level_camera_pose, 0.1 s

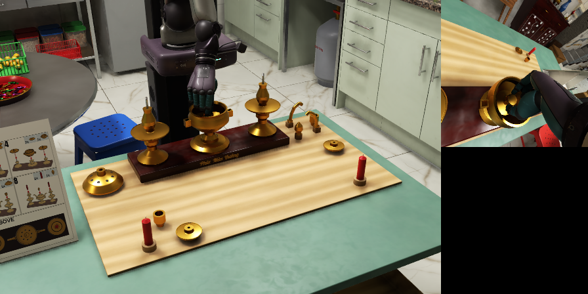R -51 663 1342, 0 100 0, -15 0 -99, 17, tips 15 23 125, 15 65 126, 7 44 70, -10 42 62, -22 41 56. Base. Camera 809, -1 50 86, 100 3 0
R487666586500600500485500401017t500500500i500500500m500500500r500500500l500500500 B500500500

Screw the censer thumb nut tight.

Rt489501500i510499500r500500499
